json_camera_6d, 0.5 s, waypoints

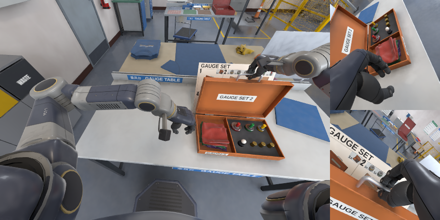R 392 -158 528, 3 36 93, 9 -93 35, 0, tips 15 39 124, 23 53 125, 6 51 124, -10 43 56, -22 41 51. L 70 86 474, 0 61 79, -99 13 -10, 26, tips 15 -26 124, 24 -67 125, 6 -68 125, -10 -40 66, -22 -39 60. Base. Head 5 52. Camera 605, 0 -61 -79
{"right": {"position": [0.392, -0.158, 0.528], "rotation": [-0.996, -0.072, 0.058, 0.088, -0.931, 0.354], "gripper": 0.000, "thumb": [0.015, 0.039, 0.124], "index": [0.023, 0.053, 0.125], "middle": [0.006, 0.051, 0.124], "ring": [-0.010, 0.043, 0.056], "little": [-0.022, 0.041, 0.051]}, "left": {"position": [0.070, 0.086, 0.474], "rotation": [0.162, 0.781, -0.603, -0.987, 0.127, -0.101], "gripper": 0.026, "thumb": [0.015, -0.026, 0.124], "index": [0.024, -0.067, 0.125], "middle": [0.006, -0.068, 0.125], "ring": [-0.010, -0.040, 0.066], "little": [-0.022, -0.039, 0.060]}, "base": [0.000, 0.000, 0.000], "head": [0.088, 0.908]}

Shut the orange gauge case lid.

{"right": {"position": [0.391, -0.153, 0.521], "rotation": [-0.996, -0.071, 0.057, 0.087, -0.931, 0.354], "gripper": 0.000, "thumb": [0.016, 0.048, 0.121], "index": [0.023, 0.049, 0.124], "middle": [0.005, 0.050, 0.123], "ring": [-0.011, 0.043, 0.055], "little": [-0.021, 0.041, 0.052]}, "left": {"position": [0.070, 0.086, 0.474], "rotation": [0.162, 0.781, -0.603, -0.987, 0.127, -0.100], "gripper": 0.027, "thumb": [0.015, -0.026, 0.124], "index": [0.024, -0.067, 0.125], "middle": [0.006, -0.068, 0.125], "ring": [-0.010, -0.040, 0.065], "little": [-0.021, -0.039, 0.059]}, "base": [-0.001, 0.001, 0.000], "head": [0.088, 0.908]}
